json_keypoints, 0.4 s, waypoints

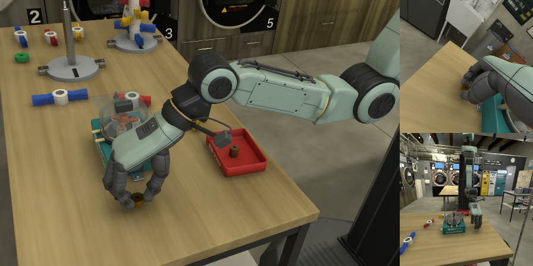R 703 -33 30, 4 0 -100, 100 -5 4, 16, tips 20 40 149, 30 75 150, 8 76 149, -13 49 75. Camera 837 472 567, -35 -72 -59, -92 39 8
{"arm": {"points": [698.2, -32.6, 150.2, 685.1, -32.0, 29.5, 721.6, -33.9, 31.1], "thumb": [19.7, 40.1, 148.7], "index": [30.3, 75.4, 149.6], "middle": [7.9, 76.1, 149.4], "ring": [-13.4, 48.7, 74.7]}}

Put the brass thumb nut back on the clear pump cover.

{"arm": {"points": [695.9, -49.5, 222.5, 690.2, -50.5, 102.2, 711.4, -46.9, 103.1], "thumb": [20.5, 50.1, 145.9], "index": [29.4, 70.5, 147.9], "middle": [7.4, 71.2, 147.5], "ring": [-13.4, 49.9, 69.8]}}
